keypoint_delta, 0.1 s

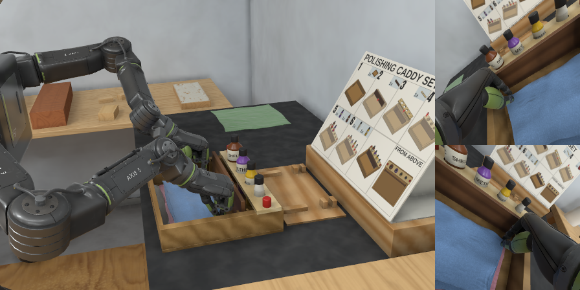R -18 553 908, 12 99 8, 96 -13 23, 0, tips 15 39 126, 17 52 126, 6 45 63, -10 43 56, -22 42 51. L -72 550 1121, 15 99 -1, -96 14 -25, 0, tips 15 -38 125, 16 -53 126, 6 -45 63, -10 -43 56, -22 -42 51. Base. Camera 591, -2 39 92, 100 5 0

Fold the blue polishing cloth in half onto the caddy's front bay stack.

R500499500496502498505500500t500493499i498509500m500499510r500498506l501498507 L500500500496501499504499501t500507499i499491499m500500506r500503506l501502507 B500500500
